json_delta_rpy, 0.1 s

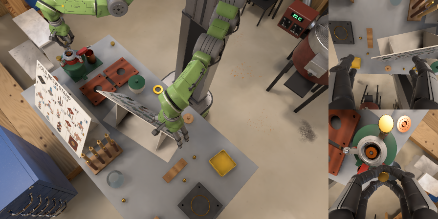R 516 -435 178, 0 0 -100, 56 -83 0, 0, tips 18 -4 146, 18 5 146, -18 5 146, -18 -5 145. L 503 331 313, 0 0 -100, 0 -100 0, 126, tips 18 74 147, 18 -74 147, -18 -74 147, -18 74 147. Base. Camera 762 533 1188, -31 -29 -90, -72 70 3

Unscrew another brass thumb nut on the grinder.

{"right": {"position": {"x": 0.0, "y": -0.3, "z": -0.6}, "rotation": {"roll": 0.1, "pitch": 0.1, "yaw": 6.4}, "thumb": {"thumb_x": 0.1, "thumb_y": -1.1, "thumb_z": 0.4}}}
